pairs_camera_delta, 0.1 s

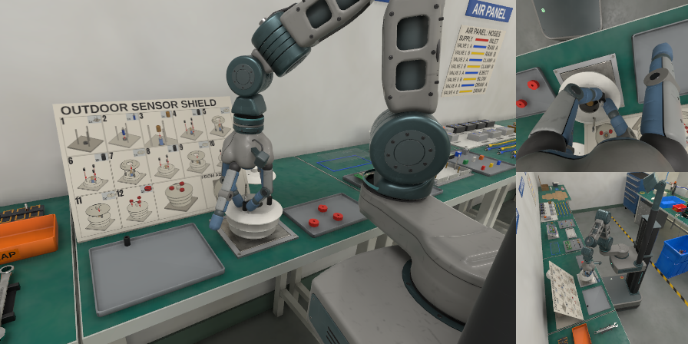R -27 64 652, -5 92 40, -88 -23 42, 7, tips 0 -13 157, 109 0 150, 0 14 157, -98 0 156. Base. Camera 411, 5 -92 -40

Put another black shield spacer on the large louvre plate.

position x=+0 y=+0 z=+0 grip=+6 thumb thumb_x=+0 thumb_y=-4 thumb_z=+0 index index_x=+0 index_y=+0 index_z=-1 middle middle_x=+0 middle_y=+4 middle_z=+0 ring ring_x=+0 ring_y=+0 ring_z=+0 | base forward=+0 left=+0 turn_left=+0.0
